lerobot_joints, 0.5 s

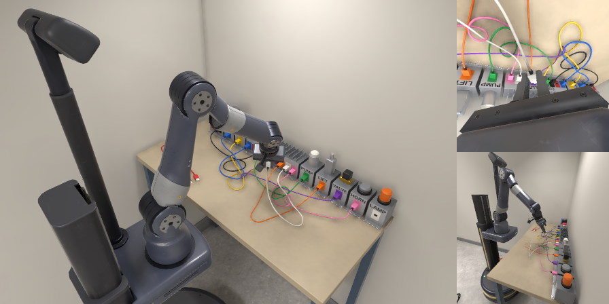R joints 9 27 99 29 42 -68, 520 2 140, 32 28 -91, -63 77 1, 17. Torso joints 517. Base. Camera -222 -645 939, 52 61 -60, 75 -66 -3
{"j1.pos": 8.8, "j2.pos": 26.5, "j3.pos": 98.7, "j4.pos": 28.9, "j5.pos": 41.6, "j6.pos": -67.5, "grip.pos": 15, "t1.pos": 516.8, "forward.pos": 0.0, "left.pos": 0.0, "turn_left.pos": 0.0}

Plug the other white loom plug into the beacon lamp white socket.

{"j1.pos": 24.6, "j2.pos": 32.8, "j3.pos": 89.4, "j4.pos": 26.6, "j5.pos": 44.5, "j6.pos": -64.8, "grip.pos": 0, "t1.pos": 516.7, "forward.pos": 0.1, "left.pos": 0.0, "turn_left.pos": 0.0}
